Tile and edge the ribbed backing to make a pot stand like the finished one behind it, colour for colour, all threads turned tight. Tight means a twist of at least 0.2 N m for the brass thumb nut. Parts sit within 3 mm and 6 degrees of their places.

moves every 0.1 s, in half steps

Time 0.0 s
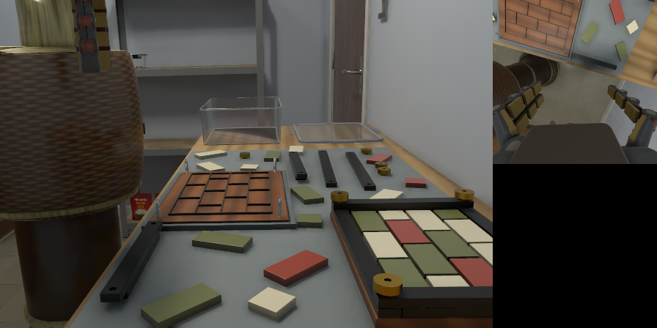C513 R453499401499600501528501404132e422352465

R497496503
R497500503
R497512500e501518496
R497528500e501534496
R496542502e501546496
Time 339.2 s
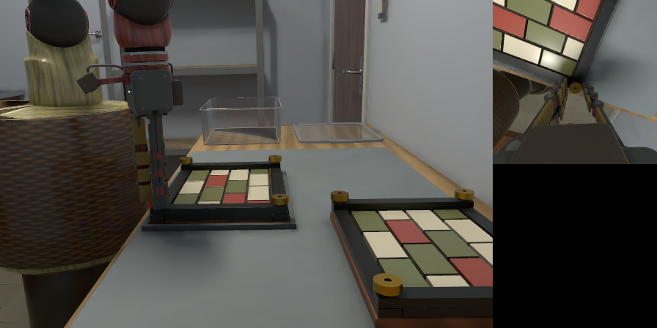C513 R467544414500600500547500412033e432390466

R499496501499382499500
R496496502500382500500
R497496500499382501500
R497498500499382501500
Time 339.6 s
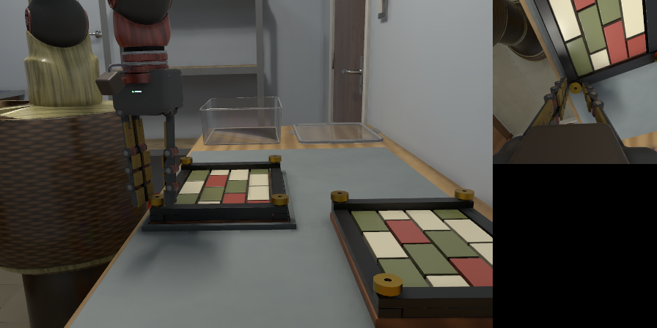C513 R467544414500600500597500475033e431390466

R499498501500382500500
R499496501500388500500
R499496501500428500500
R499496501500470500500
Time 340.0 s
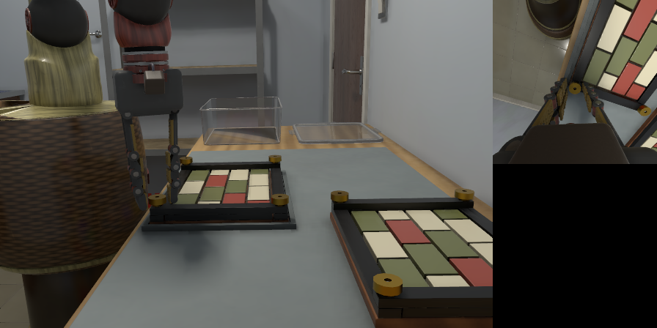C513 R467544414500600500593500537033e432390466

hold
R497496500500500500479
hold
hold
hold
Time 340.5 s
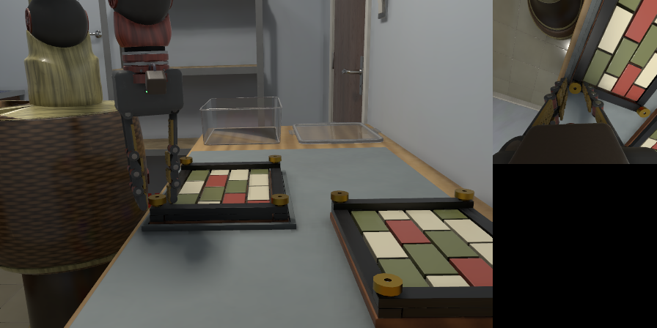C513 R467544414500600500593500538031e432390465

hold
hold
hold
hold
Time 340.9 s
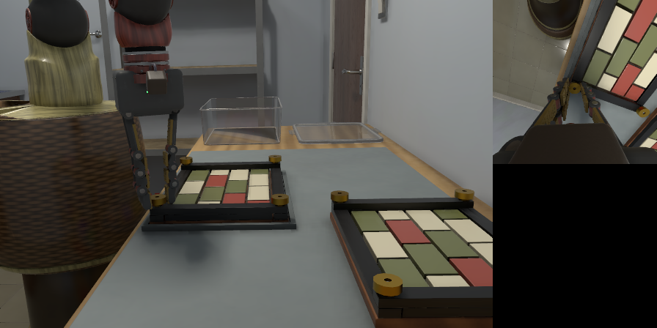C513 R467544414500600500593500538024e432390465

hold
hold
R496496502499508499500
R496496502500546500500
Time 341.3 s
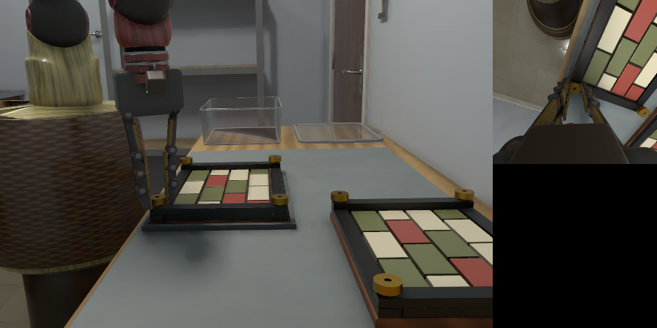C513 R467544414500600500593500537024e431390466

R496496502500590500500
R496496502500614500500
R496496502500618500500
R496496502501620499500
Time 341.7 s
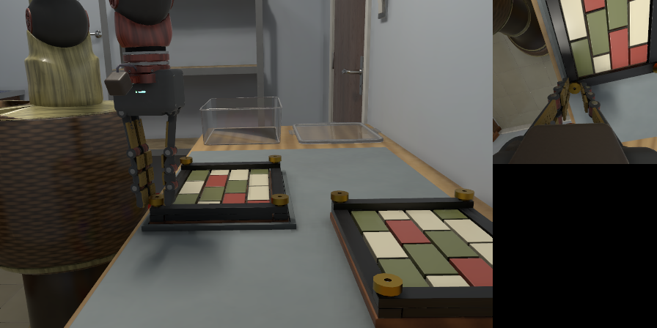C513 R467544414500600500595500468024e432390466

R494496503501620499500
R494496503501620499500
R494496503500620500500
R494496503500620500500
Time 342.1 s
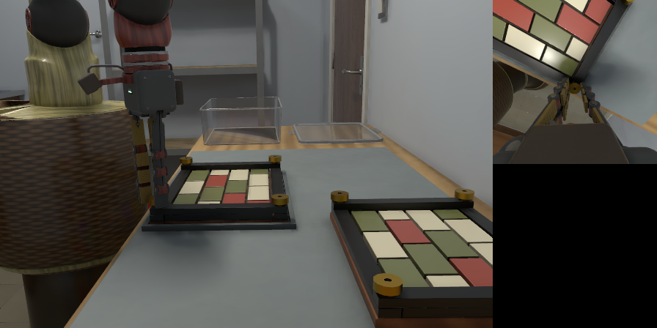C513 R467544414500600500539500408024e431390466

R494496503500620500500
R496496504501620499500
R496496504501620499500
R496496504501620499500
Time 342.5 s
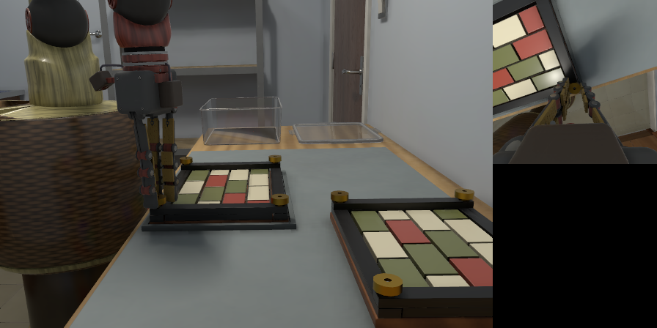C513 R467544414500600500458500409024e431390466

R496496504501620499500
R496496504501620499500
R497496503501620499500
R497496503501620499500
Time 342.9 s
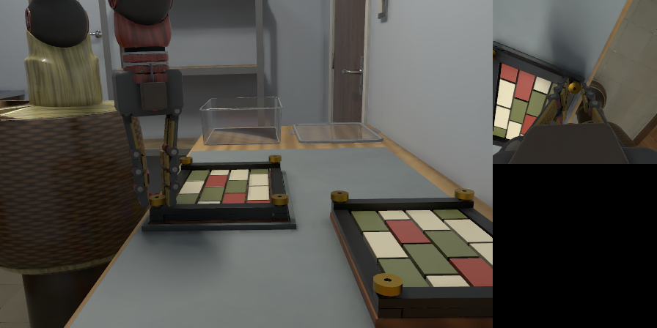C513 R467544414500600499404499470024e432390466

R497496503501620499500
R497496503501618499500
R497496503500618497500
R497496503500618497500
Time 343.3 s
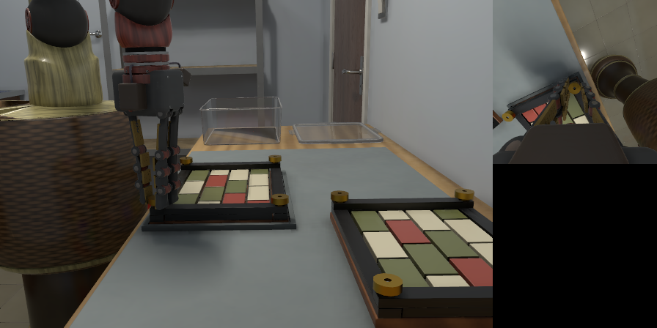C513 R467544414499600500409499542024e432390466

R499496501500618497500
R499496501500618497500
R499496501500620497500
R499496501500620497500
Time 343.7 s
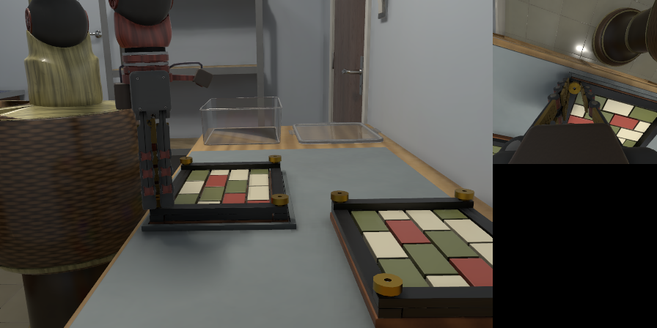C513 R467544414500600500481500598024e432390466

R499496501499618499500
R497496500500618500500
R497494500500610500510
R497494500500572500509
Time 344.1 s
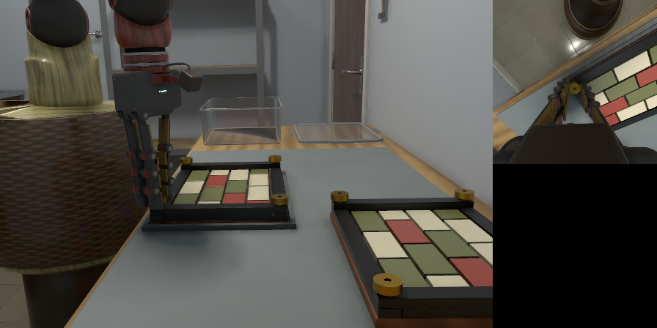C513 R467544415500600500558500581024e432390466

hold
R496496502499506499500
R497498503e511496488
hold
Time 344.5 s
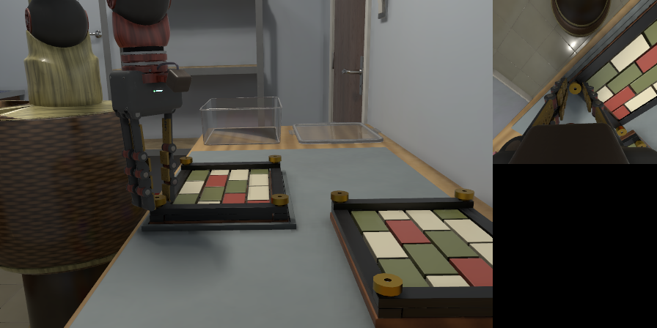C513 R467544414500600500569500572033e431390466

hold
hold
hold
R499496501500452500500
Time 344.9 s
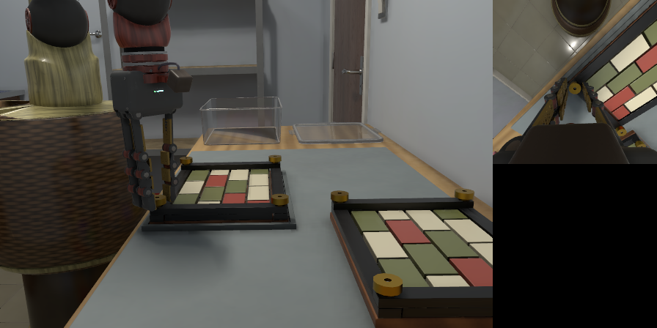C513 R467544414500600500569500573033e432389465

R499496501500406500500
R499496501500384500500
R497496500499382501500
R497496500499382501500
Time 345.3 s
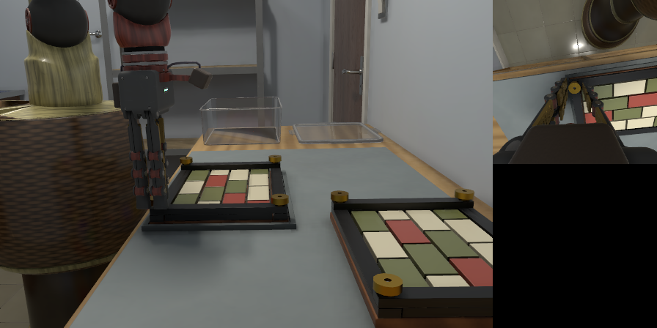C513 R467544415500600500514500599033e432389465

R497496503500382500500
R497498503500382500500
R496498502500382500500
R497496500499382501500
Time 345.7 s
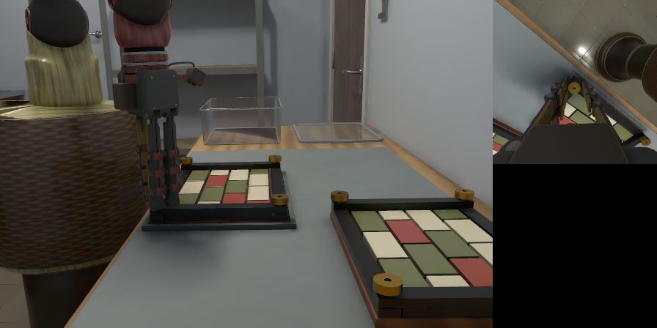C513 R467544415500600500428500569033e432390465

R497496500499382501500
R499496501500380500500
R499498501500380500500
R497496500500382500500
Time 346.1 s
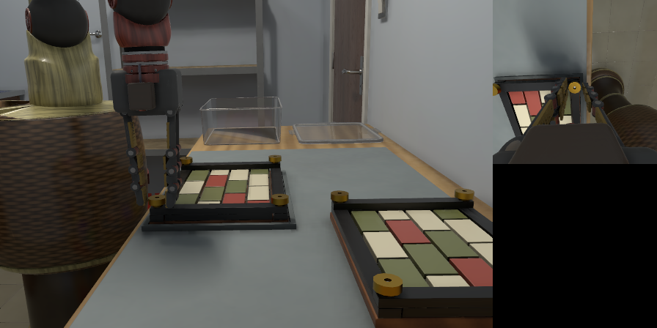C513 R467544415500600500400500503033e432390465

R496496502499382501500
R499496501500382500500
R499498501500382500500
R499498501500382500500
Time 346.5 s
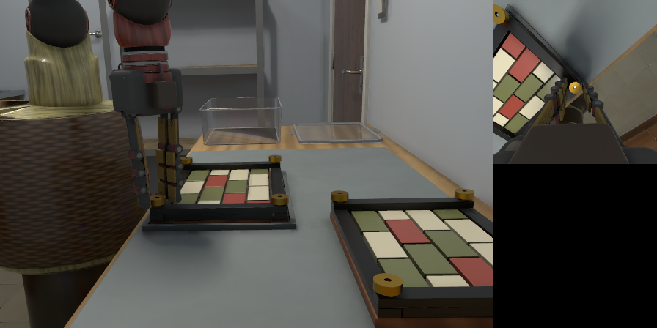C513 R467544415500600500431500428033e432390465

R496496502499382501500
R497496503499382501500
R499496501500382500500
R499498501500382500500
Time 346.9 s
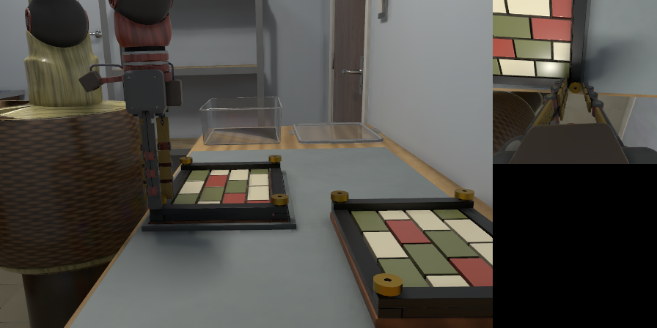C513 R467544415500600500517500401033e432390465

R497498500499382499500
R496496502499382499500
R497496503499382501500
R499496501499380501500
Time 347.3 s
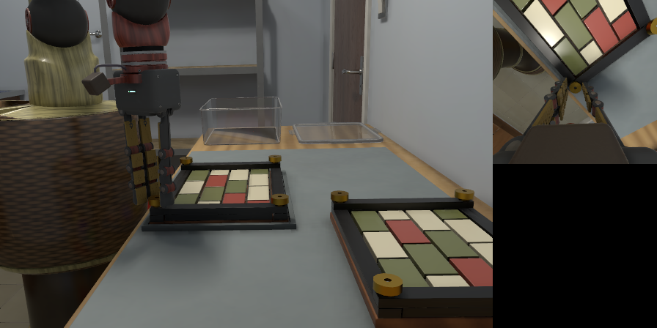C513 R467544414500600500578500438033e432390465

R499498501500380500500
R497496500500382500500
R497496500500390500500
R499496501500428500500
